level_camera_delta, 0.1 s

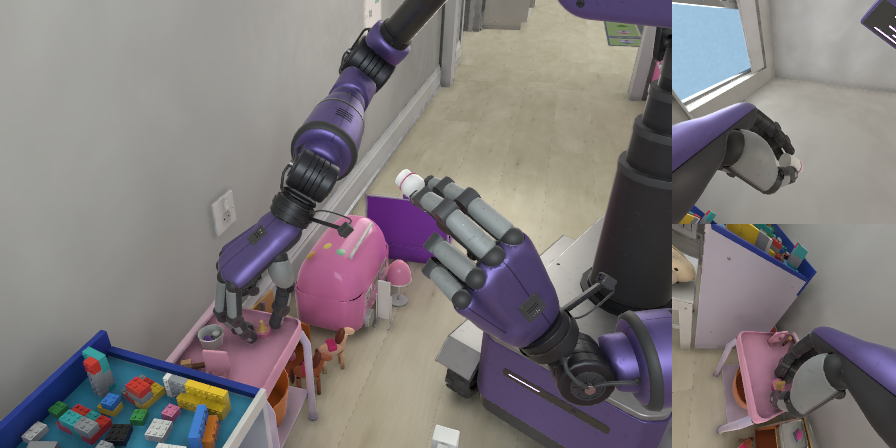R -185 761 875, 0 100 1, -89 0 -46, 32, tips 26 53 218, 42 112 219, 11 110 219, -17 70 116, -37 68 104. L 132 393 717, -64 -33 69, 27 75 60, 25, tips 26 -54 217, 42 -103 219, 11 -105 219, -18 -75 98, -39 -73 89. Camera 1078, -2 51 86, 100 4 0

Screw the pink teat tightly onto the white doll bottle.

R500501500500500500492t500505500i500495500m500495500r500500500l500500500 L500500500500500500485t502480495i498510497m500510496r499499500l501500500
